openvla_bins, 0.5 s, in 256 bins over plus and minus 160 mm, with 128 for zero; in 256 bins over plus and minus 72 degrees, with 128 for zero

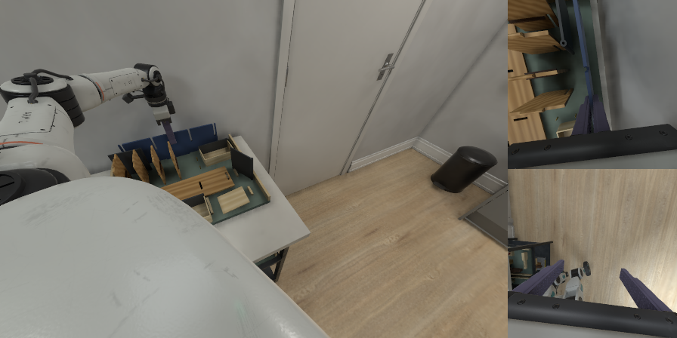R 455 278 65, 0 71 71, 37 66 -66, 128. L -339 -121 766, -3 66 75, -42 -69 59, 6. Base. Head 43 45. Camera 1364, 0 -71 -71

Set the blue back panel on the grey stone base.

128 128 128 128 128 128 255 128 75 76 128 128 128 0 128 128 128 128 128
